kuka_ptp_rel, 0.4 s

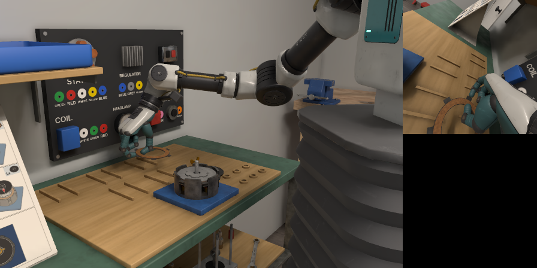R joints 13 46 81 68 -70 -41, 457 -470 60, -5 -1 -100, 85 53 -4, 8, tips 18 30 108, 19 61 108, 7 44 66, -10 40 59, -20 35 59. Torso joints 437. Base. Camera 397 515 405, -12 -95 -27, -99 12 1

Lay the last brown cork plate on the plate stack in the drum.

PTP_REL {A1 -11.22, A2 1.98, A3 19.94, A4 -12.75, A5 -0.06, A6 31.77}
GRIP(0.0)
